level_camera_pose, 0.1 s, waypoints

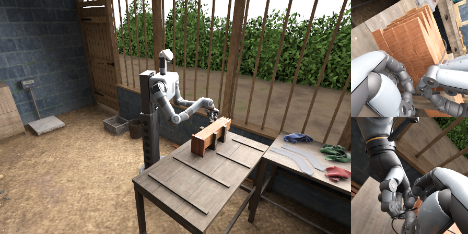R 370 867 1732, 6 99 -8, 74 1 67, 0, tips 17 35 107, 25 53 109, 6 45 64, -13 42 57. L 362 898 1727, -41 -4 -91, -75 -55 36, 0, tips 15 -41 108, 24 -49 109, 6 -45 63, -14 -43 56. Base. Camera 1815, 0 44 90, 100 0 0
R593717683506599492574501567000t500500500i500500500m500500500r500500500 L591724682459496409425445536000t500500500i500500500m500500500r500500500 B500500500

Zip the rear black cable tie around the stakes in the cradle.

R592718683505600492574502567000t501505498i499496498m500500499r500501499 L590724682t503491495i499508495m500500501r500502501
